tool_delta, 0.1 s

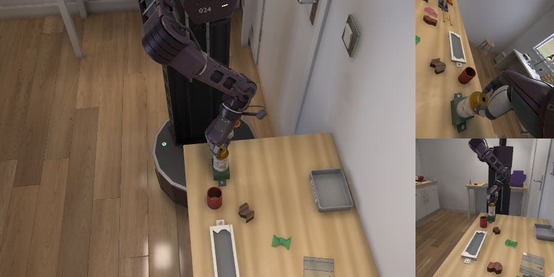R 28 1023 689, 0 100 0, -65 0 -76, 12, tips 13 22 104, 13 57 105, 6 36 61, -8 34 54, -18 33 49. Base. Camera 1146, -1 81 58, 100 1 0

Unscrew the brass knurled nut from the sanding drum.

R500500500500500443488t501520493i502482494m500500497r500500499l501500498 B500500500
